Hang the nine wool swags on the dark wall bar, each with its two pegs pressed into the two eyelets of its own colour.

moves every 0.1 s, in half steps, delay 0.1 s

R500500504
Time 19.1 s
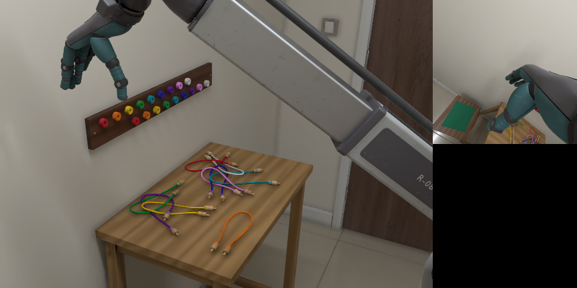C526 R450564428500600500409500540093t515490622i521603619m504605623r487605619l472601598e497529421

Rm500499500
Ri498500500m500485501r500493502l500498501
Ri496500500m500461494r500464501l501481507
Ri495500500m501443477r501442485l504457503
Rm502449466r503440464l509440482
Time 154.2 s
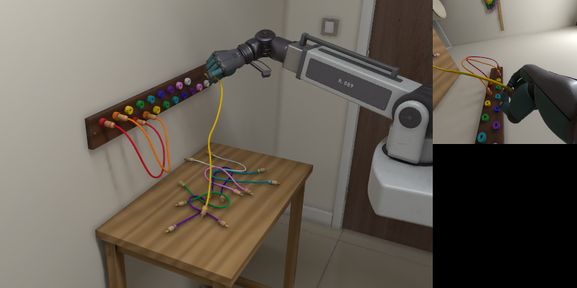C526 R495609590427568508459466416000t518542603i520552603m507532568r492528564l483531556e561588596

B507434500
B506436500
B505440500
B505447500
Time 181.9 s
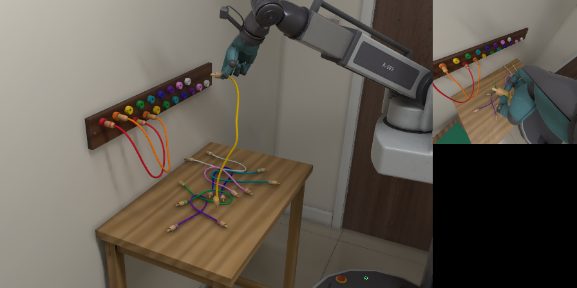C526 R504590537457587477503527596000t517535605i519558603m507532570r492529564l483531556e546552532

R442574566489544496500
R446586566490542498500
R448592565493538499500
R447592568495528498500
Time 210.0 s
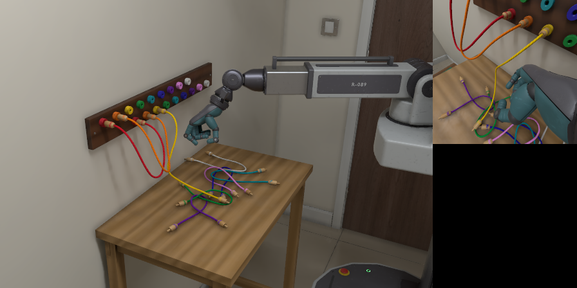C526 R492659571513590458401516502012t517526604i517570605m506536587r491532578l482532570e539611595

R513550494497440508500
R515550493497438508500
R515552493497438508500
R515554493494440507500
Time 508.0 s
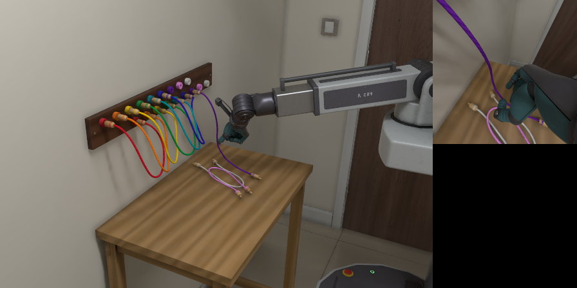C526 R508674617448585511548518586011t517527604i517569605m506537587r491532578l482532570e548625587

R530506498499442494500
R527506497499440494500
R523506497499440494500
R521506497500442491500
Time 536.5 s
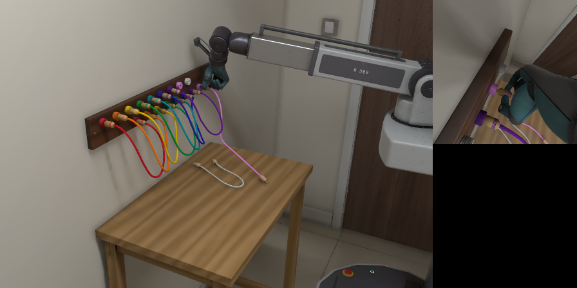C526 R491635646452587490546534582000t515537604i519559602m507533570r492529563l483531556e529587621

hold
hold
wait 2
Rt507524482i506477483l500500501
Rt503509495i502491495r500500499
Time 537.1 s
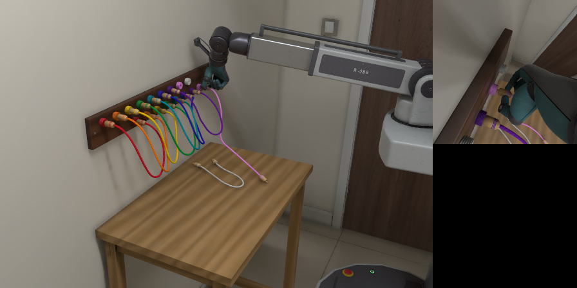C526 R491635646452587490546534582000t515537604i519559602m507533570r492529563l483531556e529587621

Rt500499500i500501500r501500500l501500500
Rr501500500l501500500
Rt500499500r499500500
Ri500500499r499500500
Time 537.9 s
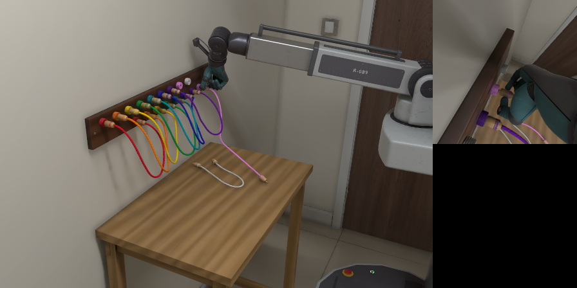C526 R490635646452587490546534582002t515532604i519564603m507533571r492528565l483530556e529587621

Rt502498500i500502501m500502509l500502510
Rt501501500m499503508r500501504l500502507
Ri500499500m499502507r500501503
R501500502m500501503r500501503
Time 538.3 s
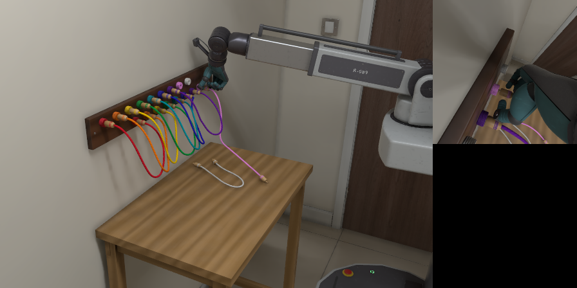C526 R490635646453587490546534582012t517525604i518570605m507535581r491529574l482531566e529587621

R503500501m500501502l500501502
Rm500500502r500501502l500501502
Rl500501502
Rm500500502
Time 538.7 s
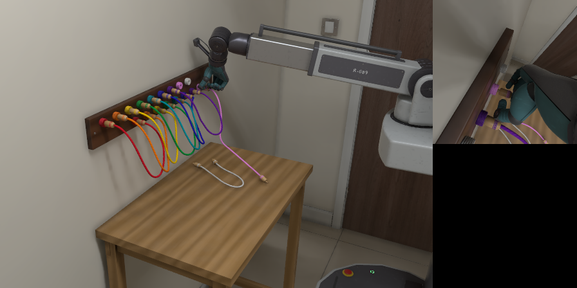C526 R491635646453587490546534582012t517526604i518570605m506536586r492531578l482532570e529587621

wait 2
R503502503
R507506501t501502500i500499500
Rt500505500i500496500
Rt500505500i500496500
Ri500495500
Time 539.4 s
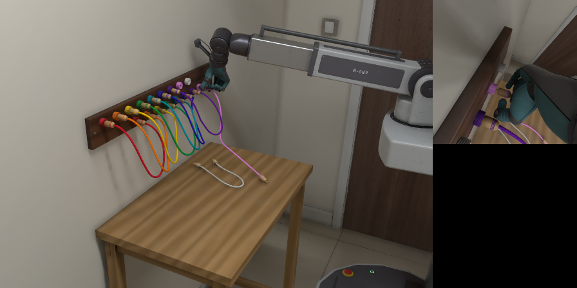C526 R492636646452587490546534582008t517529604i518567605m506536587r492531578l482533570e530588621

Ri500495499
Ri501495499
Rt501502500i501495499
Rt501503500i501495499
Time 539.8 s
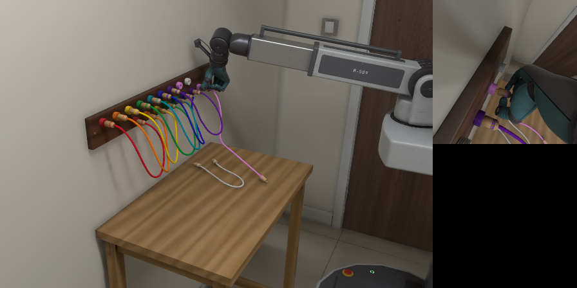C526 R492636646453587490546534582003t517531604i518562605m506536587r492531578l482533570e530588621

Rt500504500i499500500
Rt500502498i500497498m500500499r500500499
Rt501507496i502491495m500499496r500499496l501499497
Rt502512493i503486492m500498496l501499496
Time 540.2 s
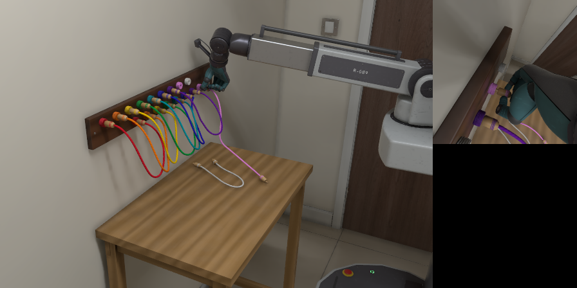C526 R492636646452587490546534582000t517533604i519561604m506536586r492531578l482533570e530588621

Rt501514493i503486491m500498496r500499496l502499496
Rt501514493i503486491m500498496r500499496l502500496
Rm500498496r500499496l501500496
Rm500499496r500499496l501499496
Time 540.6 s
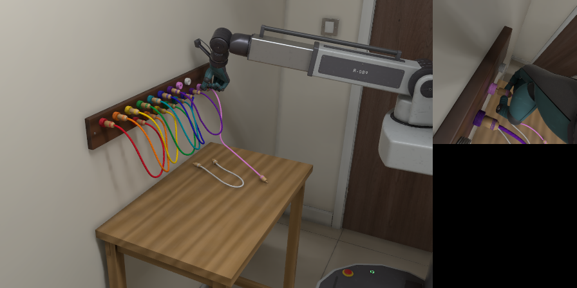C526 R492636646452587490546534582000t518535604i519559604m507533580r492530573l483532564e530588621

Rm500499496r500499496l501499496
R502500504t501510494i502489493
Rt501503498i501496498m500500501r500500501l500501501
Rt500499500i500501500l500500502
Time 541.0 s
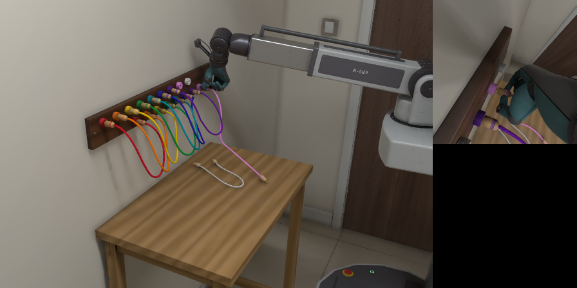C526 R492636646452587490546534582000t517535604i519559604m507532577r492529569l484531560e530588621

R502500504m500500503r500501502l500500502
Rt500498500l500500502
Ri500500499l500501501
Rt500497501i499502500
Rt499493500i499507501m500501502r500500502l500500502
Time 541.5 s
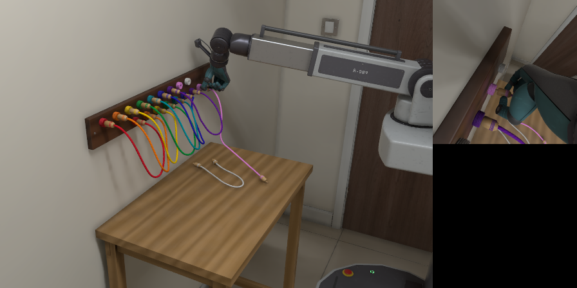C526 R492636646453587490546534582000t517533604i519561605m507532580r492530572l483531563e530588621

Rt500491501i499509501m500502504r499501503l499500504
Rt500495499i499506500m500503505l499500505
Rt500499499m500503504r500501503l500500504
Rm500501502r500501503l500501504
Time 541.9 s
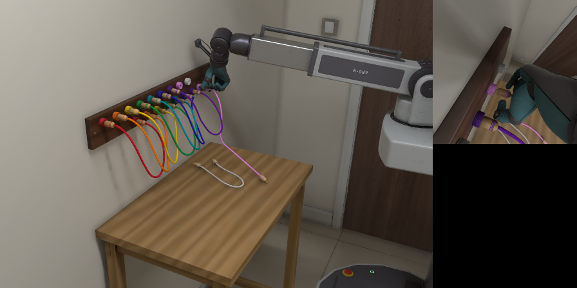C526 R492636646453587490546534582012t517525605i517570605m507534584r491530575l482531566e530588621

Rt500501500i500499500m500501502
R501498502
Rt500502500l500501502
R500498504t500505500i500496500
hold
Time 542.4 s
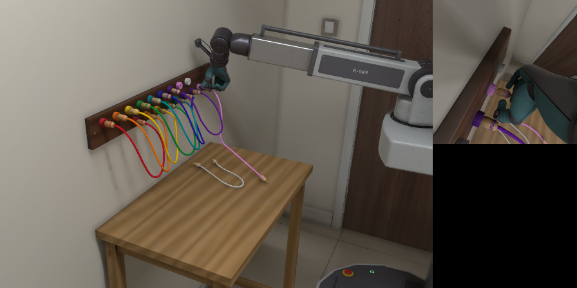C526 R492636646453587490546534582011t517526604i517569605m507536586r491532578l482532570e530588621

Ri500495500
Ri501495499
Rt500502500i501495499
Ri501495499
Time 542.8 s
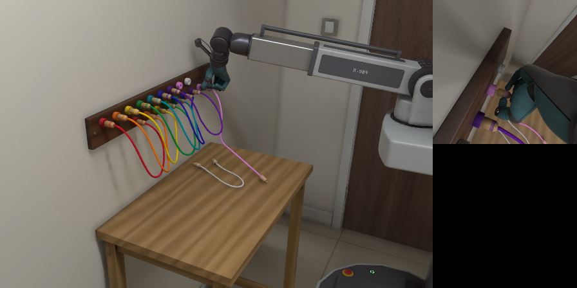C526 R492636646453587490546534582004t517530604i518564605m507536587r491532579l482532570e530588621

Rt500503500i500495499
Ri499500500
Rt501504498i501496498m500500499r500499498l500500499
Rt501509495i502490494m500498496r500499496l501499496
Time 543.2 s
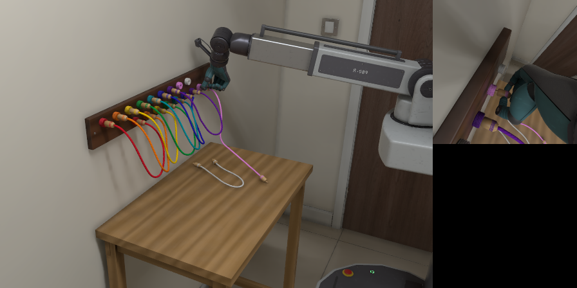C526 R492636646453587490546534582001t517532605i519560605m507536587r491532579l482532570e530588621

Rt502513493i503486491
Rm500498496r500499496l502499496
R501500502t502515492i503486491m500498496r500499496l501499496
Rm500498496r500499496
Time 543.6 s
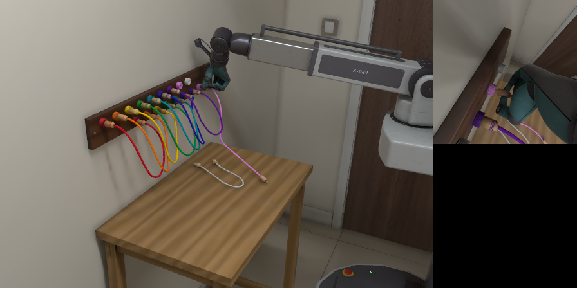C526 R492636646452587490546534582000t518533604i519558603m507534583r492531575l483531566e530588621

Rm500499496r500499496l501499496
Rm500499496r500499496l501500496
Rt502518488i504483489m500499496r500499496
R497498503t504527479i506476479m500499496r500499496
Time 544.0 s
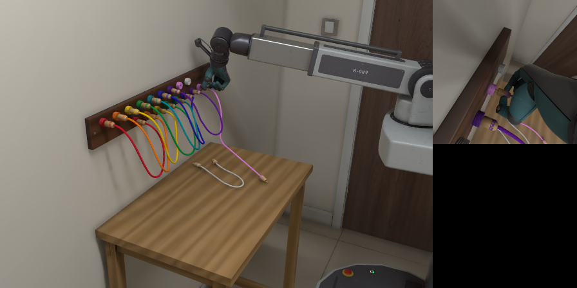C526 R492635646452587490546534582000t518534605i519559604m507533578r492529571l484530561e530588621

R497496503t505531474i508473474m500500496r500499496l500500498
R495494502498500501500t505532472i507473473r500500496
R493494503m500500497
R492496506m500500497r500500497
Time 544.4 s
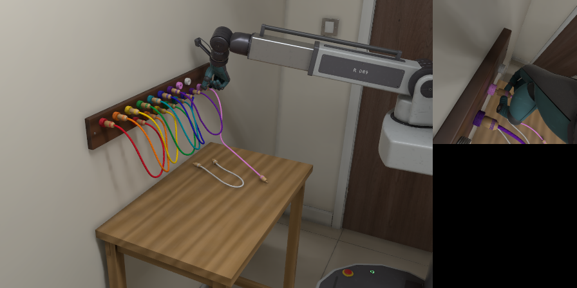C526 R492635646453587490546534582000t517535605i519558603m507532573r492528567l483531558e530587621

R487498506
R485500507
R484500507
R481500506t509530471i507472476r500501498
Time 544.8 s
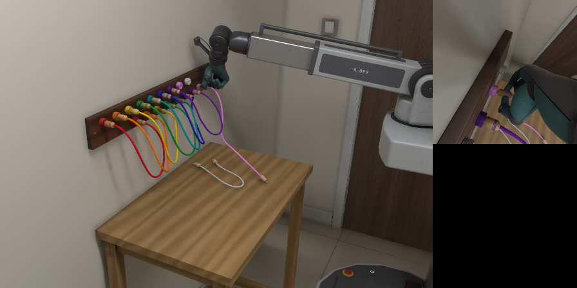C526 R491634646452587490546535582000t514537605i519559602m507532570r492528565l483531557e529587622

R479502507
R481502506t510529473i507472474
hold
hold
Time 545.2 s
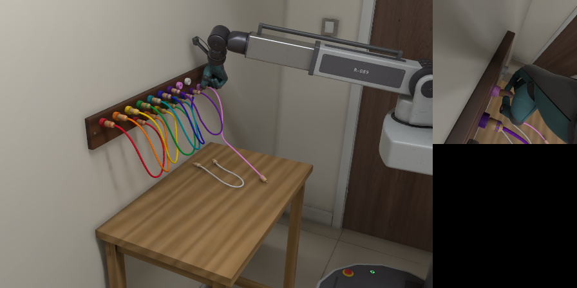C526 R490634647452587490546535582000t513537604i519559602m507532570r492529565l483531557e527587623

R496500500
R505500496
R505500496
hold
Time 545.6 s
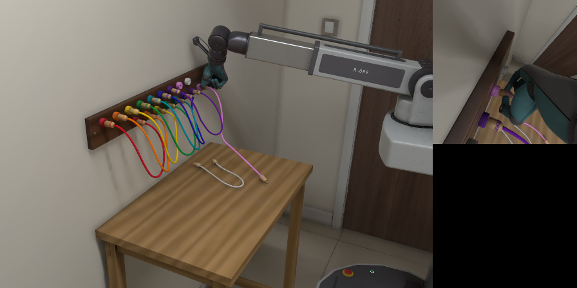C526 R490634646452587490546535582000t515537605i519559602m507532570r492529565l483531557e529587622

hold
hold
Rt504519487i504482488
R501498502t500502499i500498499r500500499l500501500
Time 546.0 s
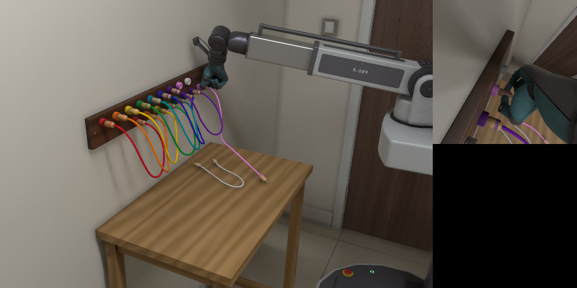C526 R490634646452587490546535582000t515537605i519559602m507532570r492529565l483531557e529587622

Rt500499500i500501500r500499500l500500499
R502498499500498500500r499500500l500499500
R519490489500494500500t500500499i500501500r500501500l500500501
R540484478502486499500t500499499r500501500l500500501
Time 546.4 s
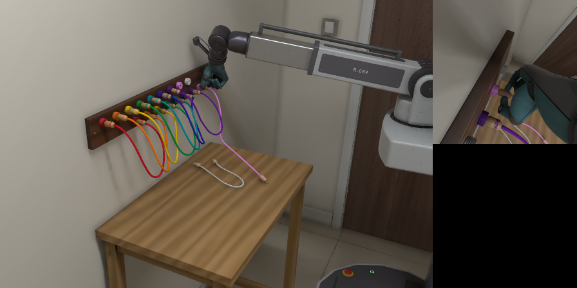C526 R491634646452587489545535582000t515535606i519561603m507532570r492529565l483530556e530586621

R555494467504468498500t500496499i500504500
R558512463504452498500t501492499i499508502m500501508r500500503l500500506
R555526462504444500500t502492500m500501511l500500505
R551534466504440500500t502495500i499504502m499502511r499501510l500501509
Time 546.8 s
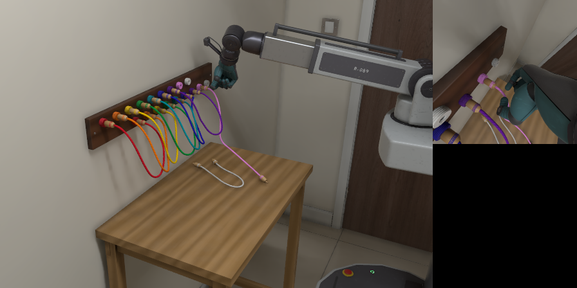C526 R500633639456588482527533591002t515531605i519565603m507532572r492529566l483530558e542586617

R545538469504440500500m499503509l500501506
R540540471503440503500
R536540473503438503500r500501503l500501502
R535540476503438503500m500501502r500501502l500501502
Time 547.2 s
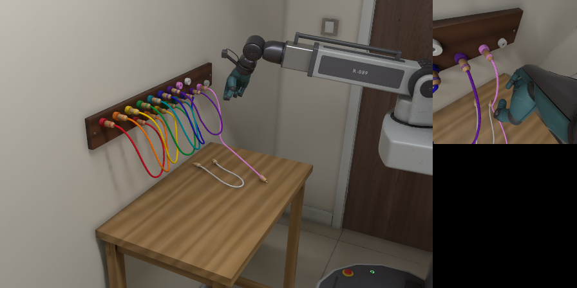C526 R512642631468588466481529594011t517526605i518569605m506535585r491530576l482531566e562596617

R531540477503438503500l500501504
R530540478502438504500
R529540476501438502500
R528540479499438498500
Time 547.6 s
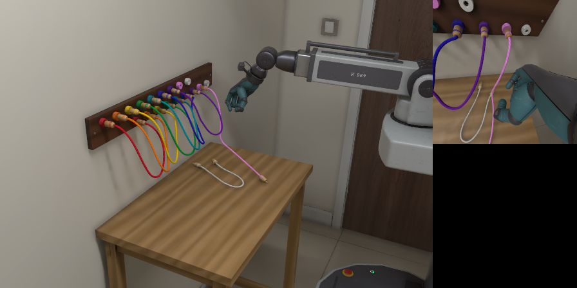C526 R519651625483589457441525576011t517526605i518569605m506536586r491531578l482532570e571603621

R527540477497436499500
R526542480497436503500
R527544477499436507500
R527544477500438509500
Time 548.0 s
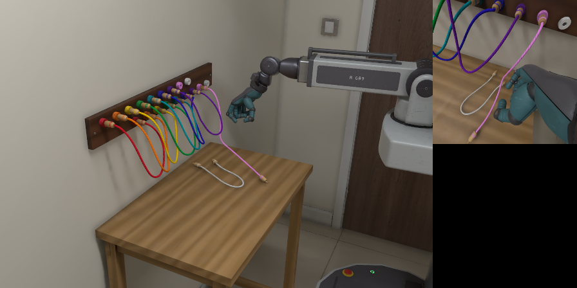C526 R524658620500589454415525547011t517526605i518569605m506536586r491531578l482532570e573609625

R527544477500440509500
R525546478498440510500
R524548476498440510500
R526550475499440507500
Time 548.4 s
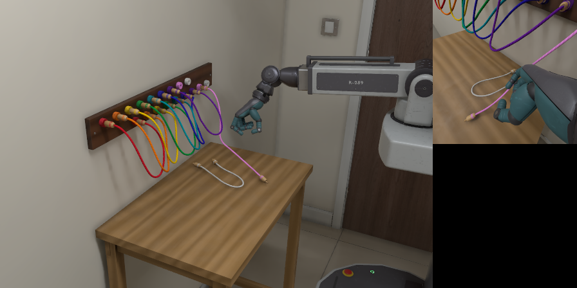C526 R531668615514589457402519506011t517526605i518569605m506536586r491531578l482532570e575618629

R528552474497440503500
R527554473495440504500
R527556473495442504500
R527558473496448502500
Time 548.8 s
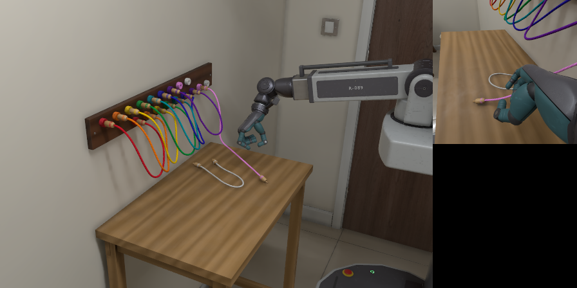C526 R537679609527589464408513464011t517526605i518569605m506536586r491531578l482532570e571628631

R524556476496460502500
R520548480498472501500
R511528491498486501500
R504510498
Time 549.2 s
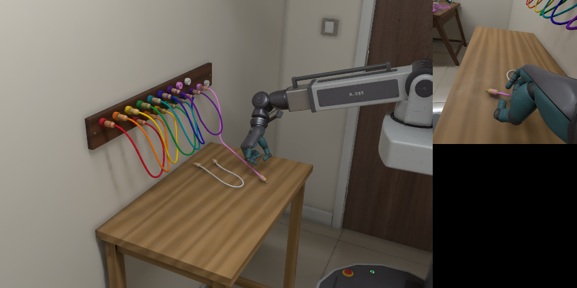C526 R542690604535589472423511438011t517526605i518569605m506536586r491531578l482532570e567638630

hold
hold
R499514483507496506500t500502499i500499499
R498528466514494511500t500507498i500494498m500500498r500499497l500500499
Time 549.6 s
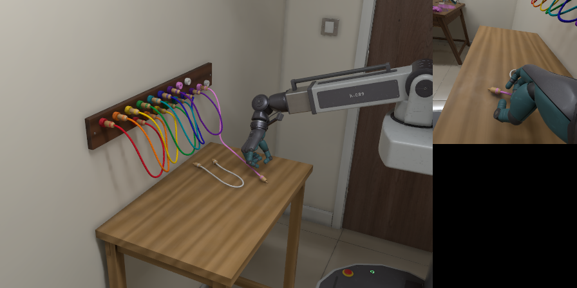C526 R543692604535589472424510436011t517526605i518569605m506536586r491531578l482532570e567639630

R499540463517494514500t500502499i500498499m500501500r500500499l500500501
R499544474515496513500t501506498i501494498m500499498r500499497l501500499
R500538485509496509500t500498501i499502501m500500502r500500501l500500502
R499526494i500500501
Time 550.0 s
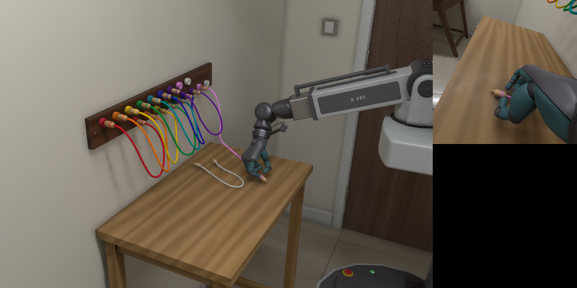C526 R542699597528594483425511434005t518531603i518565604m506536585r491531577l482532569e570643620

R500514500t500500501i500498501
R499506503t500504500
R499506503i500496500
Rt500504500i500496500
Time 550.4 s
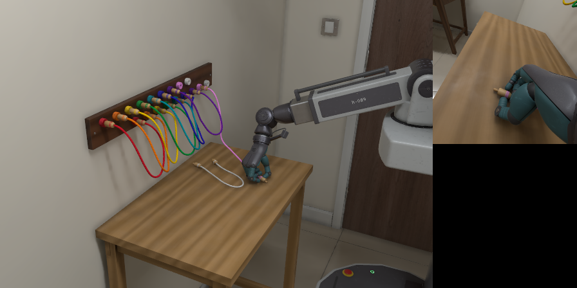C526 R542703596527595485426510433003t518531604i518563604m506536587r491531578l482532571e570645619

Rt500501500i500501501
Rt501504498i501496499m500500498r500500498l501500499
Rt501509495i502491496m500498496r500499496l502500497
R501504502t501513492i502487493m500498496l502499496
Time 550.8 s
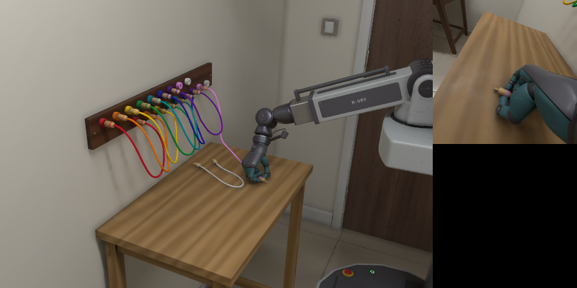C526 R542703596527595485426510433000t518534604i519560603m506536586r491531578l482532570e570646619

Rt501514493i502487493m500498496r500499496l502499496
Rm500498496r500499496l502499496
Rm500498496r500499496l501499496
R499494503502504499500t503519488i503483489m500499496r500499496l501499496
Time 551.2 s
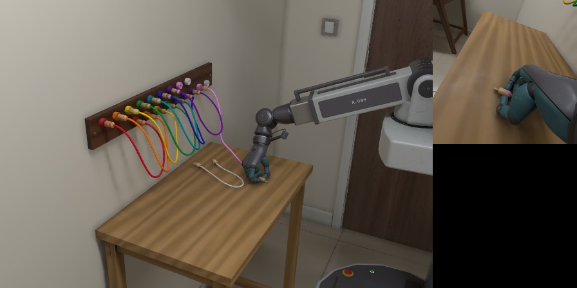C526 R542703596527595485426510434000t517535604i520559603m506533581r492530574l484530564e570646619

R497476503502508499500t504527479i505476479m501499496r500499496
R495462504501520497500t504527480m501499496r500499496l501500498
R494462505500538496500t503524484i505478483m500499496r500499496l500500498
R493466503499552492500t503520487i504481487m500499496r500499496l500500497
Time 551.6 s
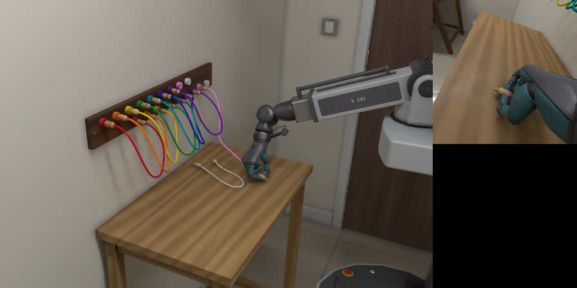C526 R542699596526595484422511439000t517536604i519559603m507532576r492529570l484530561e571642618

R491466504497554484500t503517489i504484489m500499496r500499496
R487464506497550477500t503520487i504481487m500500497r500500496l501501498
R483462506497550473500t503522484i505479483m500501498
R483460506499552472500t504525481i506477480l500501500
